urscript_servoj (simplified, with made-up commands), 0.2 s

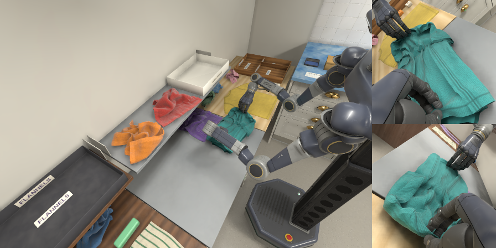R joints 23 33 3 58 44 -106 -104, 487 -248 64, 2 17 -99, 7 98 17, 0, tips 17 41 123, 22 56 126, 4 56 125, -13 50 121, -28 52 109. L joints 19 41 -42 58 63 -86 -83, 515 88 65, 0 0 -100, 12 99 0, 0, tips 16 -43 122, 21 -57 125, 4 -55 124, -13 -52 122, -27 -53 109. Torso joints 666. Base. Camera 247 786 978, 43 -56 -71, -84 -54 -8
right: servoj([0.4008, 0.5822, 0.0458, 1.0070, 0.7594, -1.8443, -1.8203])
right: rq_move(255)
right: set_thumb([0.017, 0.041, 0.123])
right: set_index([0.022, 0.056, 0.126])
right: set_middle([0.004, 0.056, 0.125])
right: set_ring([-0.013, 0.050, 0.121])
right: set_little([-0.028, 0.052, 0.109])
left: servoj([0.3358, 0.7230, -0.7262, 1.0038, 1.0948, -1.4957, -1.4505])
left: rq_move(255)
left: set_thumb([0.016, -0.043, 0.122])
left: set_index([0.021, -0.057, 0.125])
left: set_middle([0.004, -0.055, 0.124])
left: set_ring([-0.013, -0.052, 0.122])
left: set_little([-0.027, -0.053, 0.109])
set_torso([0.666])
set_base([0.000, 0.000, 0.0000])

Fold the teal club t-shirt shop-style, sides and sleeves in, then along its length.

right: servoj([0.4169, 0.5916, 0.0648, 0.9924, 0.7870, -1.8690, -1.8271])
right: set_thumb([0.017, 0.054, 0.118])
right: set_index([0.021, 0.046, 0.122])
right: set_middle([0.004, 0.052, 0.123])
right: set_little([-0.027, 0.053, 0.109])
left: set_thumb([0.017, -0.052, 0.118])
left: set_index([0.020, -0.048, 0.122])
left: set_middle([0.004, -0.054, 0.123])
left: set_ring([-0.013, -0.051, 0.122])
set_base([0.000, 0.000, -0.0003])
